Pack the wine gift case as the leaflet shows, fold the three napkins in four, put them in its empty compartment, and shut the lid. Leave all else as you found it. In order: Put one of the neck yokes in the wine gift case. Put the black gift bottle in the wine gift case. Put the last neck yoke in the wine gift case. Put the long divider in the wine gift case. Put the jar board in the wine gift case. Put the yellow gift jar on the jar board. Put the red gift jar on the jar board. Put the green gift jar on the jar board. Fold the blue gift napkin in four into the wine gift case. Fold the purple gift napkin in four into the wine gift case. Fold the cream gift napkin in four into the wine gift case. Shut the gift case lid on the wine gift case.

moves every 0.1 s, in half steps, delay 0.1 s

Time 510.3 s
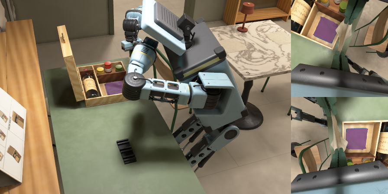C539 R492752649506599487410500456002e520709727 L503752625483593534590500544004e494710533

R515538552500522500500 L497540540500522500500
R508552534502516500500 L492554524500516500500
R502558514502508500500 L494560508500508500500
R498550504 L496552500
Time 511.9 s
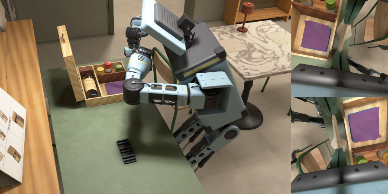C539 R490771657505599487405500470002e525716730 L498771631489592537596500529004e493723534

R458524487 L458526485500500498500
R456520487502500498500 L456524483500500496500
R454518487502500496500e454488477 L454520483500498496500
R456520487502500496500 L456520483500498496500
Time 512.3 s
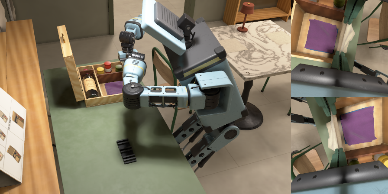C539 R481777654506599487405502470002e516715726 L489776628491593537596498529004e493726530

R458520487500500498500 L458522483500500496500
R460524487500500496500 L458526483500500496500
R460526487502500496500 L458530485500498496500
R458526487502500498500 L460530485502498496500
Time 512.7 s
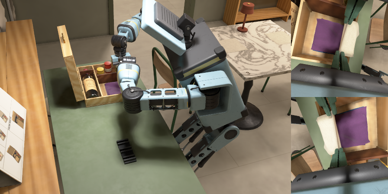C539 R472782651510599488405506470002e507715720 L480781625494593537596495529004e494731528

R458524487502500498500 L460524485502500496500
R458518487 L456518483e500506496
R456512487500500498500e468496468 L454514483500498498500e500500498
R454512485500500498500 L454512483500498498500
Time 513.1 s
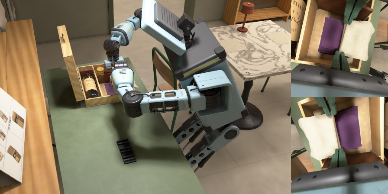C539 R462786648511599489405508470002e500715714 L470786622496592538595492529004e494733527

R454512485 L454512483
R460514489 L460514487
R466512490 L468512488
R476508492500500500500 L476510490
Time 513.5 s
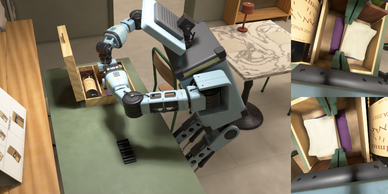C539 R453789645512599489405509470002e494716708 L461789619497592539595491530004e495735528

R482506494 L482506492500500500500
L490502496
hold
hold
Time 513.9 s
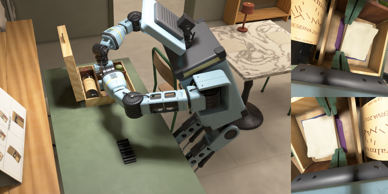C539 R450790644513599489405509470002e492717706 L458790618497592539595491530004e495736528

R498498502500500500510 L500498500498500500507
R498498500500500500518 L500498500498500500516
R498496498 L498498500500500500500
R498494498 L498494500
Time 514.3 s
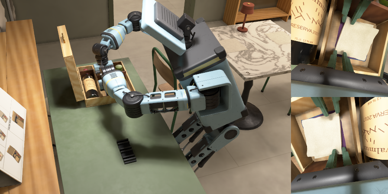C539 R450790644512599489405509470020e492717706 L458790618497592538595491530020e495735528

R492486498500500502500 L492486498500500502500
R488474496500500504500 L486474496498500506500
R488456498498500506500 L488454496498500508500
R494442502496500508504 L496440498496498506503e494458498
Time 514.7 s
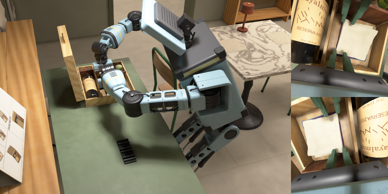C539 R448785644510599489405507470020e493714706 L456786618494593537595494530020e494732528

R506438506498498508500 L510436490494498506500e494452490
R514442508498496506503 L520438480494496504500e498456474
R514448506498494504500 L526444468496494502500
R512454504498494504500 L527450462496494500503
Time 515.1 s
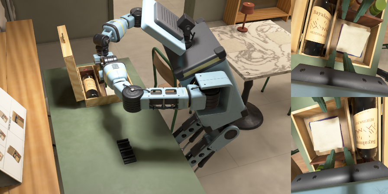C539 R449772645505599487405501468027e497710710 L458772614489593534595499532023e493722523

R508456504498494506500e516480512 L527458460496492500500
R506458506498494508503 L527464460496490498500
R504460504498494508500 L527464458496490498500
R504462504498492508500 L529466452496490498503
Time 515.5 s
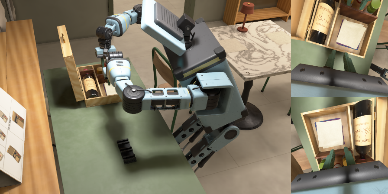C539 R451763646500599486407495464030e500707713 L464763605487594530592500539026e494717514

R502464504498492508500 L531470448496490498500e513474450
R500466504498494508504 L533472446496490498500e515474450
R500468504498494508500 L533476444496488498500e517482448
R498470504498494506500 L533480442498488496500e519488448
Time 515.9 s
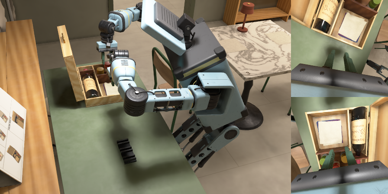C539 R451755647495599484409489459034e503705715 L471756594486595527589501546029e498712503

R498474504498494506500 L529484444498490496500e521488448
R498482504500494506500 L525490452496494498503
R498488504500496504500 L519494462498494498500
R498492502498498504503 L514498472498496498500
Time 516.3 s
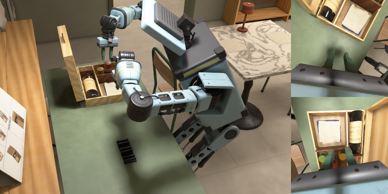C539 R451750648491598483412484455034e505704716 L477753582485596524585500552032e502710493

L508500486
hold
R500500500 L500500500
hold
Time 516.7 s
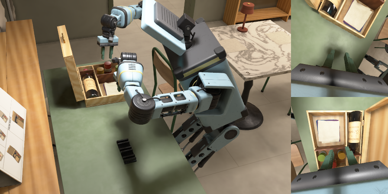C539 R451749648490598482413483455037e505704717 L479753579486596523585500553032e503710491

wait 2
R492482498500500502497
R482464496498502504500
R472446492496506508500
R464434493494506510497
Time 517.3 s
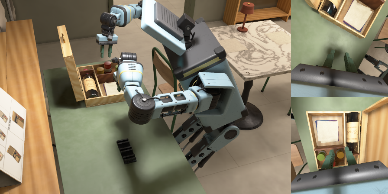C539 R448744647487597482412480456034e504702715 L479753579486596523585500553032e503710491

R462426491494506510500
R460422491496508510497e490466478
R460420491494508512500e490464476
R458420491494506512500e490468476
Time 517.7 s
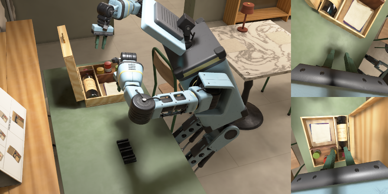C539 R439727645478595479412472462028e502695710 L479753579486596523585500553032e503710491

R456424491494506512500e486468470
R452428487494506510500
R446434485496506508500
R440440483498506506497
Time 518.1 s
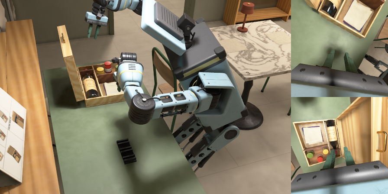C539 R429710643470592476413463467028e498689702 L479753579486596523585500553032e503710491

R436446481496506504497
R432452481496506504500
R430466479
R428482479498502502500
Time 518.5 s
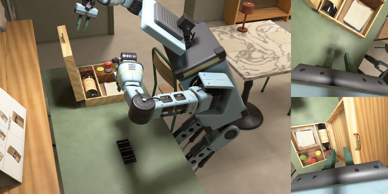C539 R415698639467591475413460472025e490683687 L479753579486596523585500553032e503710492

R434502479
R442518483
R454520487
R468514492
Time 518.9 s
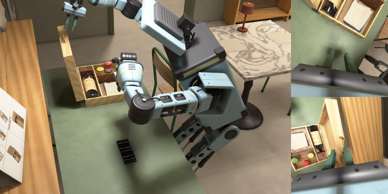C539 R401699635467591474413460472025e484684672 L479753579486596523585500553032e503710491

R484506496
hold
hold
R494506498
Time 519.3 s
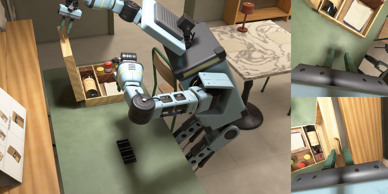C539 R398700634466591475413460472025e483684669 L479753579486596523585500553032e503710491

R488512496
R484518494
R484522494
R488524494
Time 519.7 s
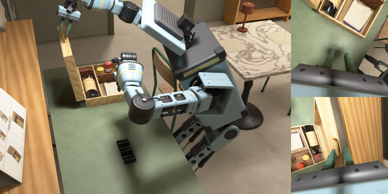C539 R396703634466591475413460472025e482686665 L479753579486596523585500553032e503710491

R490522494
R492518494
R496514494
R498506498
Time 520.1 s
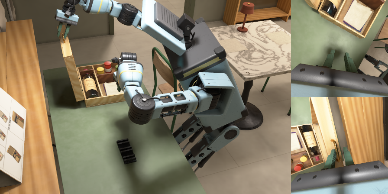C539 R394708632466591475413460472025e481688665 L479753579486596523585500553032e503710491

hold
R500500500
hold
R502500500500500500495
R506498502
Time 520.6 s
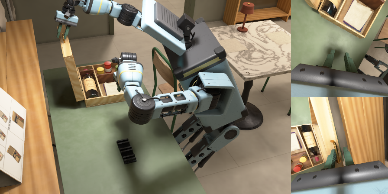C539 R393708632466591475413460472024e481688665 L479753579486596523585500553032e503710491

R510496504
hold
hold
hold
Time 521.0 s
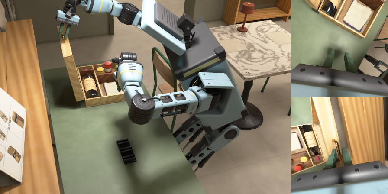C539 R395708633466591475413459473020e481688668 L479753579486596523585500553032e503710491

R500500498500500500495
hold
R500500502500500500495
hold
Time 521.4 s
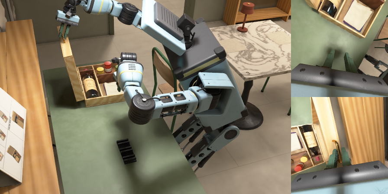C539 R395708633466591475413460472010e482688668 L479753579486596523585500553032e503710491

R498500500500500500497
hold
hold
hold
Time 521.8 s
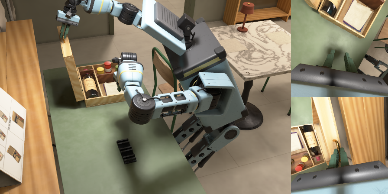C539 R395708633466591475412460473008e481688668 L479753579486596523585500553032e503710491

R498500500500500502497
hold
hold
R506498502498498500500
R516496504
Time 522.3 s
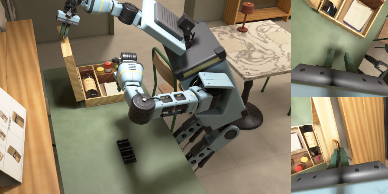C539 R395708633466590475413459473008e482688670 L479753579486596523585500553032e503710491

R532492510494496502500
R546490513492494502500
R558492519490494502500
R566494521488494502500e541506593
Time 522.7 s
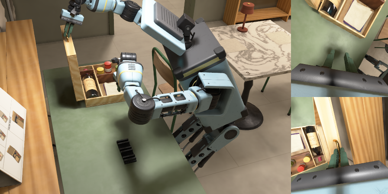C539 R403707635466589470414457473008e486689685 L479753579486596523585500553032e503710491

R570496523486494502500e545512591
R572500523486494502500
R574504523488492502500
R572506523488492502500
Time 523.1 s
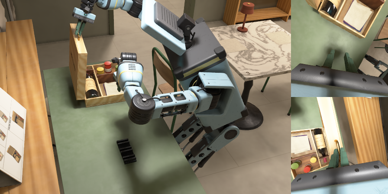C539 R418707639465584460416453474008e496693704 L479753579486596523585500553032e503710491

R572512525488494502500
R572514525486494502500
R572518525488494502500
R570522523488494504505
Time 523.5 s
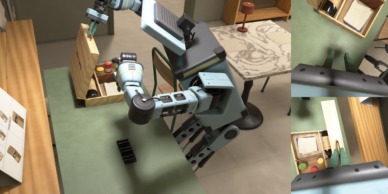C539 R434710644465580450418448475008e508701718 L479753579486596523585500553032e503710491

R568526523488492504500
R566528523488492502500
R562532521488494502500
R560536521490494504500
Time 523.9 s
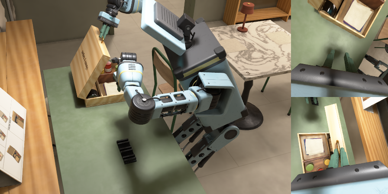C539 R449717648466574442421444475008e522710728 L479753579486596523585500553032e503710491

R558538521490494504500
R554538519490494502500
R546536517492496502500
R538532513494496502500
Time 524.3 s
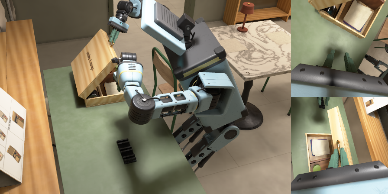C539 R461726652466569436424440476008e536716734 L479753579486596523585500553032e503710491

R530524512494496502500
R520516510
R512506506
R504498504498500500500
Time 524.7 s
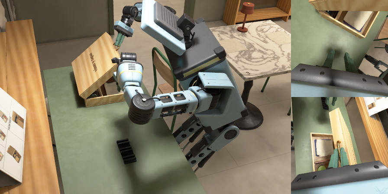C539 R467732653467566433425438476008e543719736 L479753579486596523585500553032e503710491

hold
hold
R508504504498498502500
R516512508496498502500
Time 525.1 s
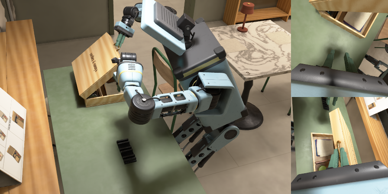C539 R467733654466566433425438476008e544719736 L479753579486596523585500553032e503710491

R524524510494498502500e534520506 Le502500500
R528532512494496502500
R532540514492496502500
R536548513492496502500
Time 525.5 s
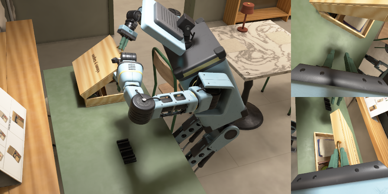C539 R473740655467562429427435477008e554723737 L479753579486596523585500553032e503710491

R534552514492496504500
R532552512492496504500
R528552512494496502500e550518497
R528556510494496502500e544516495
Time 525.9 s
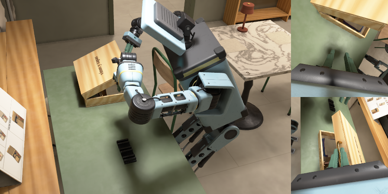C539 R480752657467558425430432478008e565727736 L479753579486596523585500553032e503710491

R524554510494498504500e540514493
R520552508496500504500e534514494
R518550508
R516550508498500502500
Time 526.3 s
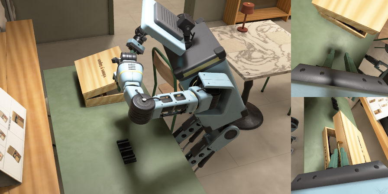C539 R484764659466555424433429478008e572729735 L479753579486596523585500553032e503710491

R512546506498500502500
R510542506498500502500
R508538504498500502500e512510498
R506534504498500502500e512512498
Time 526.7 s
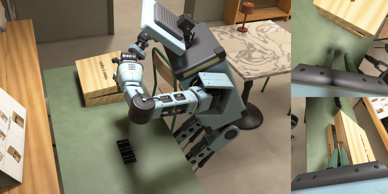C539 R487773659465554423435427479008e575731734 L479753579486596523585500553032e503710491

R506528504
R504526504498502500500
R504522504
R502516504498500500500
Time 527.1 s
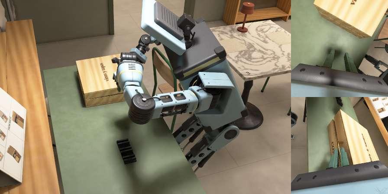C539 R487778659464553423436426480008e575732734 L479753579486596523585500553032e503710491

R502514502
R502510502
R502506502
hold
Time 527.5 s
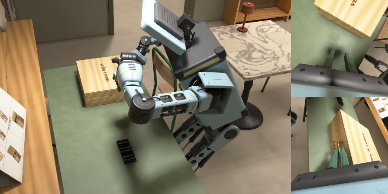C539 R487780660464552423436426480008e575732734 L479753579486596523585500553032e503710491

hold
R500504502
R500506502
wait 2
R502508504500502498510 L500500500500500500510
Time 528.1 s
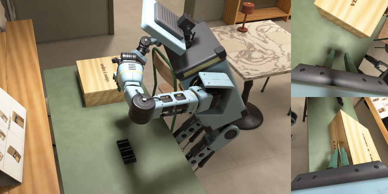C539 R487780660464552423437425480008e575732734 L479753579486596523585500553032e503710491

R504510504500502498519 L500500500500500500520
R506510504
R506506504500500500500 L500500500500500500509
R506502508
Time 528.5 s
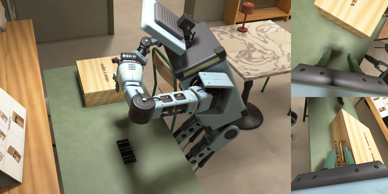C539 R489782660464552423436426480027e576732734 L479753579486596523585500553061e503710491

R506494514 L500500500500500500510
R510486524e530506492
R514478534500500500518e540510487 L500498502500500500510
R519464546e544506483
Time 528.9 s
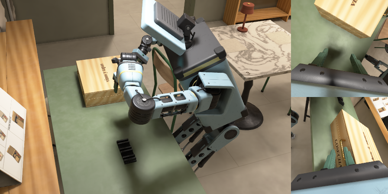C539 R491779665464552423436426480032e582733732 L479753579486596523585500553081e503710491

R519452552500500500538e546500483 L500500500500500500510
R513440554e538502485
R507430554500500500536e524500490 L500502498500500500509
R503428546e510494496
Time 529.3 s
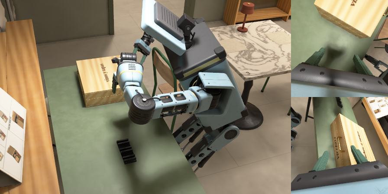C539 R494766677463552423436426480084e591734729 L479753579486596523585500553100e503710491

R501432538500498500526e504496500 L500498500500500500510
R500448526
R498464518
R498482508
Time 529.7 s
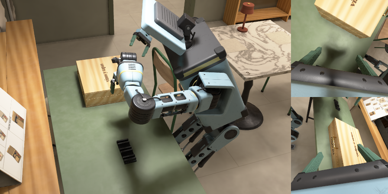C539 R494754683464552423436426479110e591732729 L479753579486596523585500553110e503710491

hold
hold
hold
hold
